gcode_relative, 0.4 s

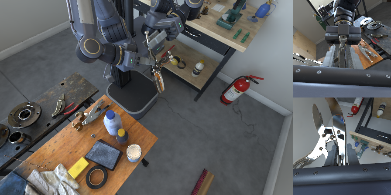R 358 -296 319, 50 76 -42, -83 28 -48, 22. L 332 -278 379, -15 -95 -28, -80 28 -53, 31. Camera 579 -636 717, -28 44 -86, 77 63 7

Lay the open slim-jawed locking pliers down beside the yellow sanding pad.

T1 G91 G1 X-1.4 Y-8.6 Z-1.9 A-1.1 B-0.6 C1.0 S0.2
T2 G91 G1 X4.4 Y28.3 Z8.3 A0.0 B0.0 C0.0 S43.9
